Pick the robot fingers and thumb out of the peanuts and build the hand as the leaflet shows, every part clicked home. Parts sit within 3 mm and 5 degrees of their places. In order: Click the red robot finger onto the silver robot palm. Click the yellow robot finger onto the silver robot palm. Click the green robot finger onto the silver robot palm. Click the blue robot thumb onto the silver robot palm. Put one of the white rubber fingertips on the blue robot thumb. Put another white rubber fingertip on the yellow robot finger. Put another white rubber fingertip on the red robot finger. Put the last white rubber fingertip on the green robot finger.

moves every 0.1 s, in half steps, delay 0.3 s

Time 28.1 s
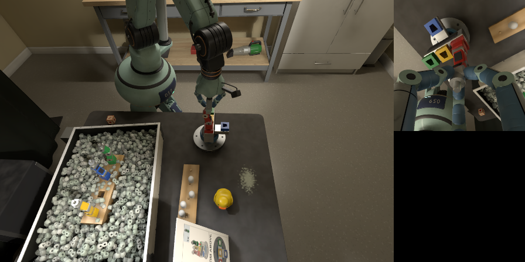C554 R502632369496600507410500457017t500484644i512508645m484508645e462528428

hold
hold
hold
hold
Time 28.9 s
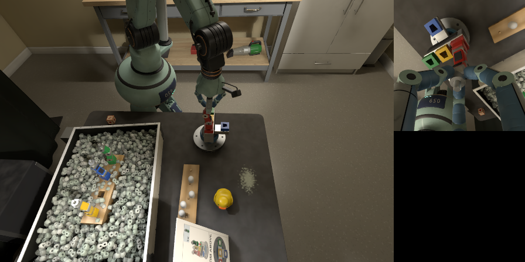C554 R502631369496600506410499457017t500484645i512508645m484508646e462527429

hold
hold
hold
hold
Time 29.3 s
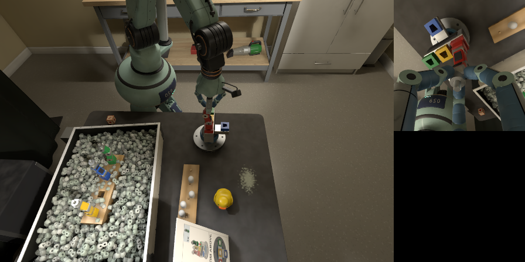C554 R502631369496600506410499457017t500484645i512508645m484508646e462527429

hold
Rt500520489m527484480
hold
hold
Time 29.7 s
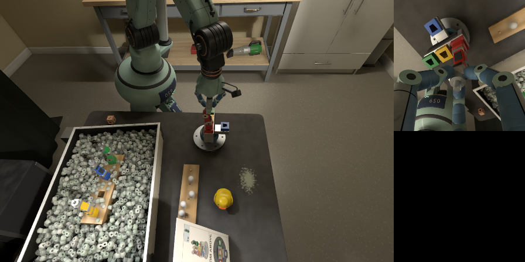C554 R502631369496600506410499457017t500484645i512508645m484508646e462527429

hold
hold
hold
hold
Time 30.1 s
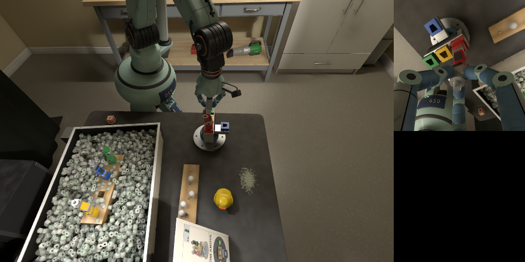C554 R502631369496600506410499457017t500483645i512508645m484508646e462527429

hold
hold
hold
hold
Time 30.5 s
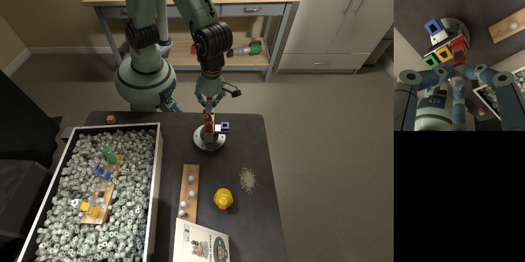C554 R502631369496600506410499457017t500483645i512508645m484508646e462527429

hold
hold
hold
hold
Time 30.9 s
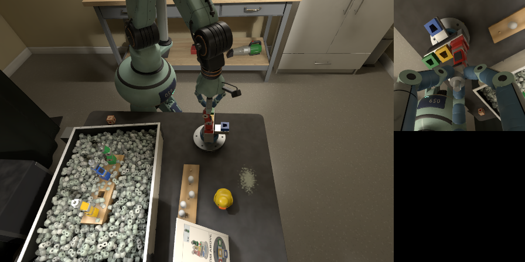C554 R502631369496600506410499457017t500483645i512508645m484508646e462527429

hold
hold
hold
hold
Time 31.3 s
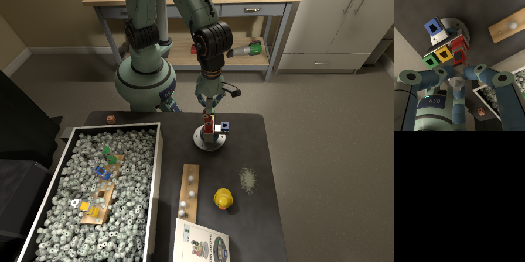C554 R502631369496600506410499457017t500483645i512508645m484508646e462527429

hold
hold
hold
hold
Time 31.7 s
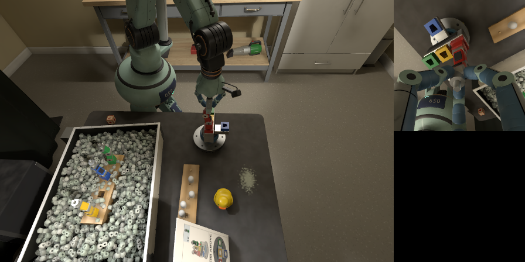C554 R502631369496600506410499457017t500483645i512508645m484508646e462527429

hold
hold
hold
hold
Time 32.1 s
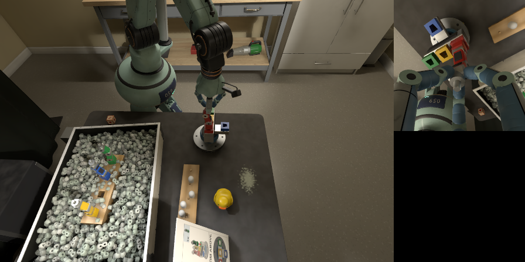C554 R502631369496600506410499457017t500483645i512508645m484508646e462527429

Rt500517491i478486485m523485484
Rt500507497i490494495m510493495
Rt500499500i501500500m499500500
Rt500497500i502501500m498502500
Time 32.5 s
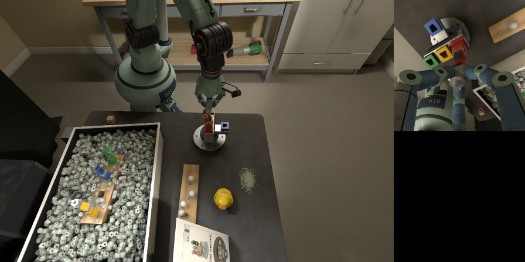C554 R502631369496600506410499457017t500483645i512508645m484508646e462527429

Rt500496500i503502500m496503500
Rt500493500i508504499m495504500
Rt500495501i508504500
Rt500497501
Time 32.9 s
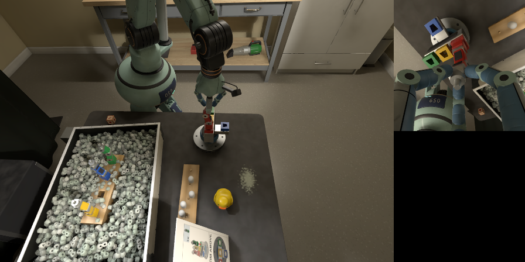C554 R502631369496600506410499457023t500480645i515510646m482510646e462527429

R500500500t500498501i503501501
R501478498
R499450494
R477446481
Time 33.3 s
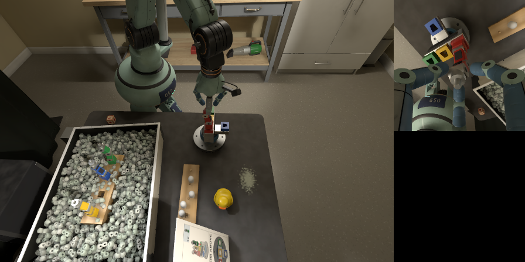C554 R502631369496600506410499457035t500475646i522513646m478513646e462527429

R449456461
R427476446498500499500
R417494440
R414504441
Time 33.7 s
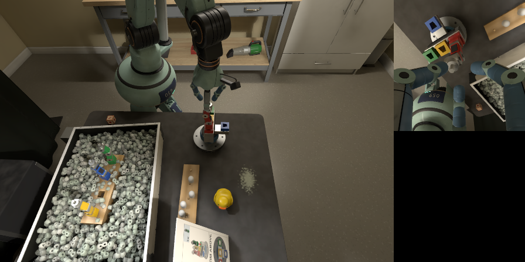C554 R499621366497600506410499457037t500474646i523513647m478513646e460526431

R414508441499498502500
R414512441497498501500
R414514441
R414514441497500501500
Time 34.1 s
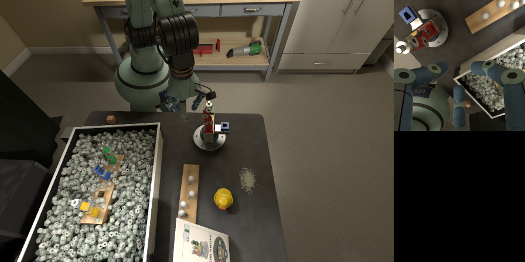C554 R481620353498600506410500457037t500474646i523513647m478513646e455526427

R414514441
R414514441497500501500
R413516442
R415518443497500501500
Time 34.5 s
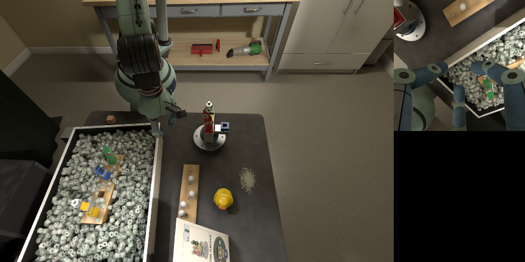C554 R462623340498600504410500456037t500474646i523513647m478513646e451529419

R416518442
R414518441497500501500
R415518443
R415520443497498501500
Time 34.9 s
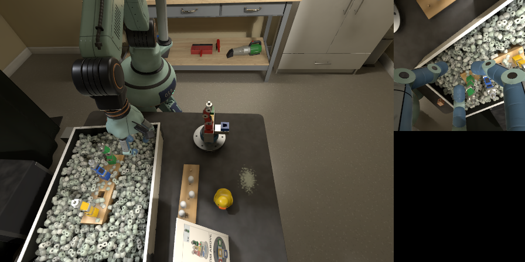C554 R444626327499600503410500456037t500474646i523513647m478513646e445534408

R416520442
R414522441497500501500
R415524443496500500500
R417526444
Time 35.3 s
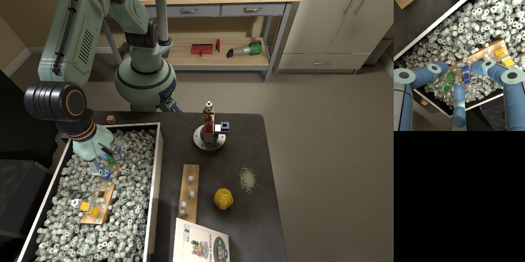C554 R425630314499600503410500456037t500474646i523513647m478513646e437542397

R420528444
R426534448497500501500
R439540458
R462540474
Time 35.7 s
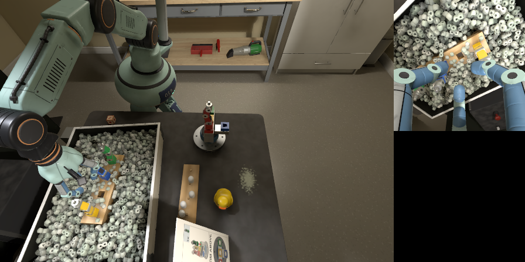C554 R407636301500600501410500456037t500474646i523513647m478513646e426555386

R482538487
R496524495
hold
R500500500
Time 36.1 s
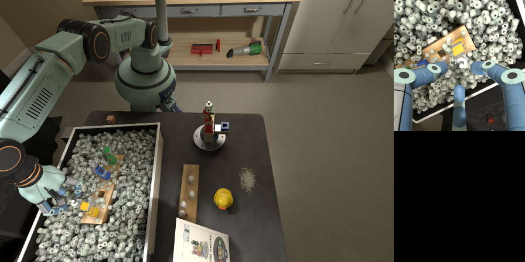C554 R395644294500600500410500456037t500474646i523513647m478513646e418572377

hold
hold
hold
hold
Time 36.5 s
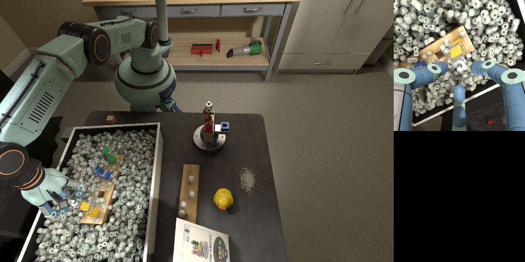C554 R395646293500600500410500456037t500474646i523513647m478513646e417573377

hold
hold
hold
hold
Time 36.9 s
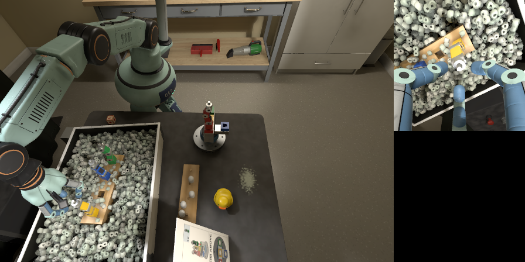C554 R395646293499600500410499456037t500474646i523513647m478513646e417573377

hold
hold
hold
hold
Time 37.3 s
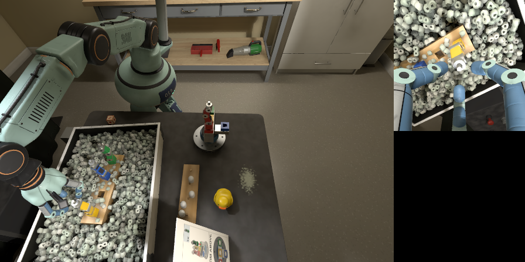C554 R395646293499600500410500456037t500474646i523513647m478513646e417573377

hold
hold
hold
hold
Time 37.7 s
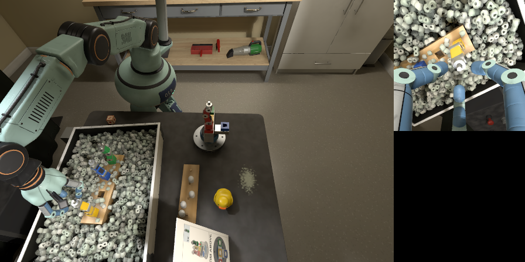C554 R395646293500600500410500456037t500474646i523513647m478513646e417573377

hold
R500504500
R499524502500504500500
R497544501499506497500
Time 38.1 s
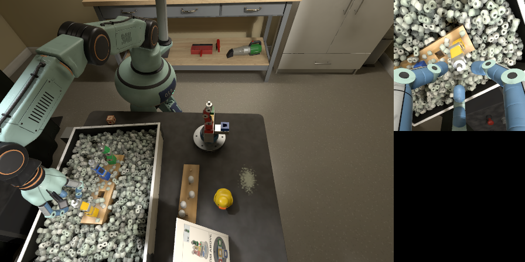C554 R395646293500600500410500456037t500474646i523513647m478513646e417573377

R497548501499504497500
R497540501500502500500
R500522500
hold
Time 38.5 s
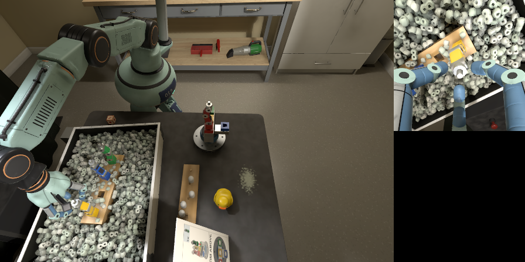C554 R395654294501600500409501458037t500474646i523513647m478513646e417575376

hold
R500500500
hold
Rt500508500i493496500m506497500
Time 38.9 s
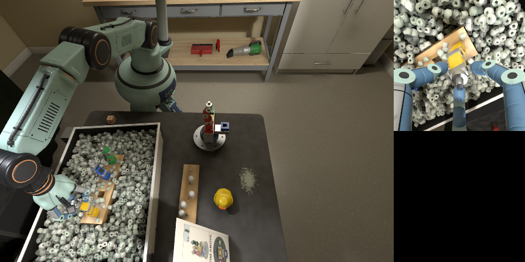C554 R395656294500600500409500459037t500474646i523513647m478513646e417576376

Rt500512500i490494500m509495500
Rt500506500i495497500m505497500
Rt500503498i495497497m505497498
Rt500505497i492495495m508496496
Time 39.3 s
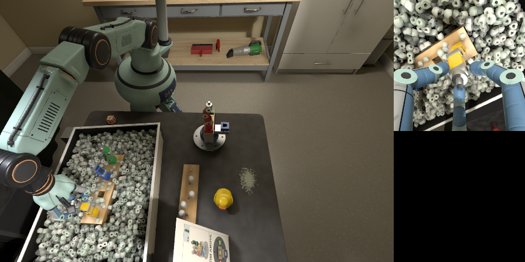C554 R395657294500600500409500459029t500478647i520512647m480511646e417576376

Rt500506497i492495496m508495496
R500498500t500507498
R500490500
R500482500
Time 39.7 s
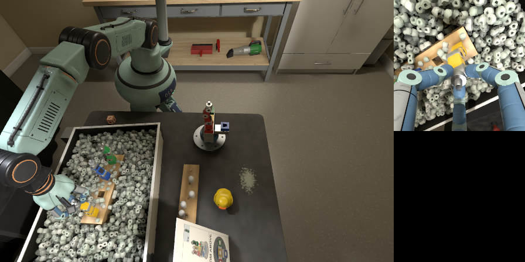C554 R395657294500600500409500459019t500482646i515509645m485509646e417576376

R500472500t500506497
R500462500
R500452500t500507496i492495496m508494495
R500452500t500508496i491494495m510493495
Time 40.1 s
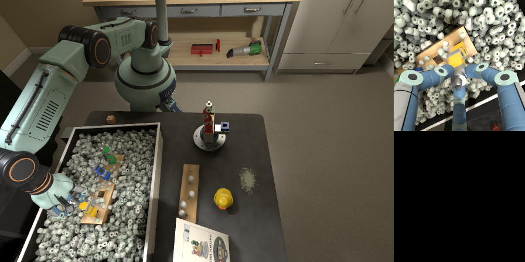C554 R395654294500600500409500459019t500483646i515509646m485509646e417575376

R499472502t500509496i490493495m511492494
hold
R500500500
hold
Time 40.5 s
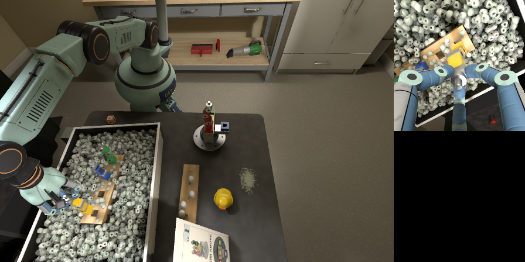C554 R395645293500600500409500458019t500483646i515509645m485509646e417573377

hold
hold
hold
hold
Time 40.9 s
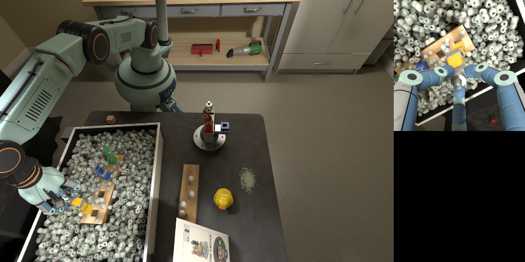C554 R395645294500600500409500459018t500483646i514508645m485508646e417573377

hold
hold
hold
hold
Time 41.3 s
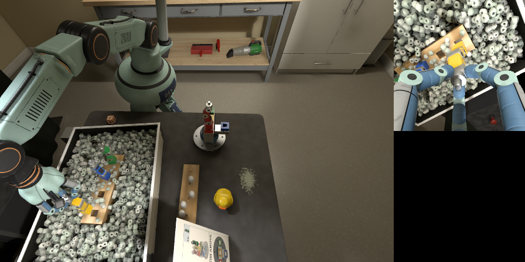C554 R395645294500600500409500459018t500483646i514508645m485508646e417573377

hold
hold
hold
hold
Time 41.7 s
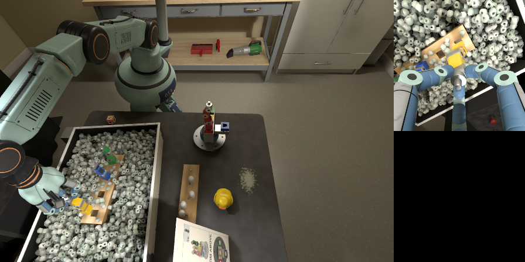C554 R395645294500600500409500459018t500483646i514508645m485508646e417573377

hold
hold
hold
hold
